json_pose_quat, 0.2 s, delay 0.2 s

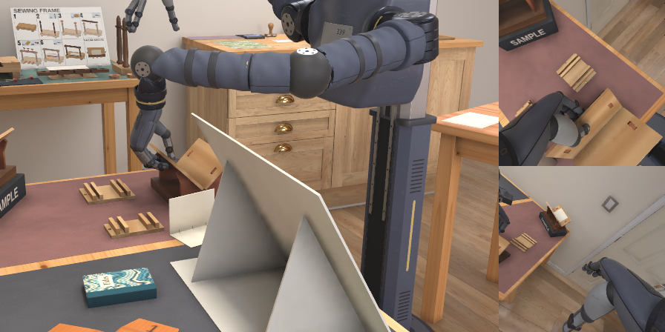R 481 -291 334, 0 0 -100, 100 0 0, 96, tips 15 -12 123, 21 106 124, 4 106 125, -13 107 122, -28 104 102. L 583 71 94, -65 1 -76, -74 26 63, 1, tips 17 -41 123, 22 -59 125, 4 -55 123, -12 -53 120, -27 -55 108. Base. Camera 1067 1366 510, -44 -84 -30, -89 46 2
{"right": {"position": [0.481, -0.291, 0.334], "rotation": [0.000, 0.707, 0.708, 0.000], "gripper": 0.096, "thumb": [0.015, -0.012, 0.123], "index": [0.021, 0.106, 0.124], "middle": [0.004, 0.106, 0.125], "ring": [-0.013, 0.107, 0.122], "little": [-0.028, 0.104, 0.102]}, "left": {"position": [0.583, 0.071, 0.094], "rotation": [0.272, 0.571, -0.745, -0.212], "gripper": 0.001, "thumb": [0.017, -0.041, 0.123], "index": [0.022, -0.059, 0.125], "middle": [0.004, -0.055, 0.123], "ring": [-0.012, -0.053, 0.120], "little": [-0.027, -0.055, 0.108]}, "base": [0.000, 0.000, 0.000]}

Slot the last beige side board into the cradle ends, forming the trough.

{"left": {"position": [0.584, 0.071, 0.095], "rotation": [0.272, 0.571, -0.745, -0.213], "gripper": 0.012, "thumb": [0.017, -0.033, 0.123], "index": [0.022, -0.066, 0.125], "middle": [0.004, -0.062, 0.123], "ring": [-0.012, -0.061, 0.121], "little": [-0.027, -0.063, 0.108]}}
